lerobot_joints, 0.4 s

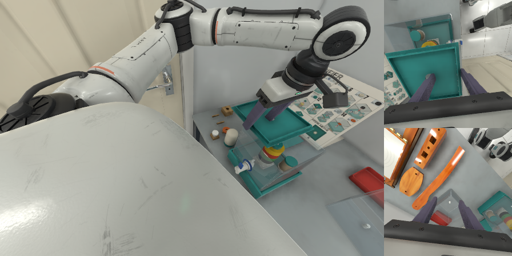R joints 111 64 -100 110 96 -85 29, 470 -298 259, 20 6 -98, -28 96 0, 67. L joints 101 34 -91 99 92 -103 140, 469 190 246, 4 20 -98, -97 24 1, 77. Torso joints 382. Base. Head 54 49. Camera 116 63 568, 38 53 -75, 81 -58 0
{"right_j1.pos": 111.2, "right_j2.pos": 64.3, "right_j3.pos": -99.9, "right_j4.pos": 109.8, "right_j5.pos": 95.9, "right_j6.pos": -84.8, "right_j7.pos": 29.1, "right_grip.pos": 53, "left_j1.pos": 100.8, "left_j2.pos": 34.4, "left_j3.pos": -90.9, "left_j4.pos": 99.0, "left_j5.pos": 92.3, "left_j6.pos": -103.3, "left_j7.pos": 140.0, "left_grip.pos": 60, "t1.pos": 381.8, "forward.pos": 0.0, "left.pos": 0.0, "turn_left.pos": 0.0, "pan.pos": 54.4, "tilt.pos": 48.9}

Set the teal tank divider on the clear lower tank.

{"right_j1.pos": 111.0, "right_j2.pos": 64.4, "right_j3.pos": -100.0, "right_j4.pos": 109.9, "right_j5.pos": 95.8, "right_j6.pos": -84.5, "right_j7.pos": 29.1, "right_grip.pos": 53, "left_j1.pos": 102.9, "left_j2.pos": 31.6, "left_j3.pos": -93.6, "left_j4.pos": 98.3, "left_j5.pos": 95.0, "left_j6.pos": -101.4, "left_j7.pos": 142.0, "left_grip.pos": 52, "t1.pos": 383.8, "forward.pos": 0.0, "left.pos": 0.0, "turn_left.pos": 0.0, "pan.pos": 54.4, "tilt.pos": 48.9}
